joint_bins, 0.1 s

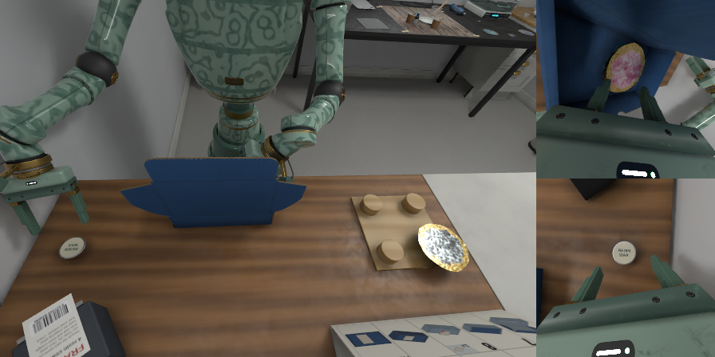R joints 33 24 -5 74 60 -85 3, 602 -354 873, 49 17 -85, 33 -94 1, 84. L joints 29 12 -28 92 83 -96 70, 476 33 893, 12 -65 -75, 12 -74 66, 50. Torso joints 380. Base. Camera 854 72 1395, -61 7 -79, 0 100 8

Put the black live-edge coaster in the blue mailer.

128 128 128 129 128 128 128 194 128 128 128 128 128 128 128 117 128 128 128 128
